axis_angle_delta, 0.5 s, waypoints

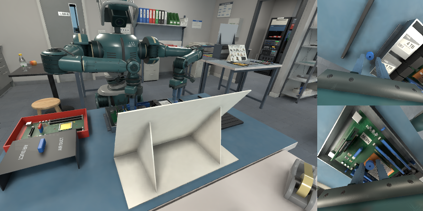R 395 -18 62, 0 0 -100, -82 57 0, 33. L 355 265 57, -1 0 -100, 34 -94 0, 33. Base. Camera 1068 -214 419, -80 40 -44, 43 90 5

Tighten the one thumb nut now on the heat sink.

right position: 0.0 0.0 0.0; rotation: 0.03 -0.01 1.00 0.2; gripper: 1.8
base: 0.0 0.0 0.0
